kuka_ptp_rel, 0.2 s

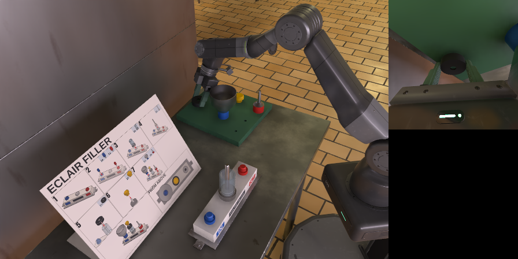R joints 44 56 51 23 63 -70, 573 -466 897, 37 12 -92, -31 95 0, 55. Torso joints 418. Camera 625 575 1668, -2 -74 -67, -99 8 -7

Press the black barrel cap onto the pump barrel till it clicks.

PTP_REL {A1 -0.03, A2 -1.74, A3 -1.12, A4 -0.51, A5 2.63, A6 1.23}
GRIP(45.3)
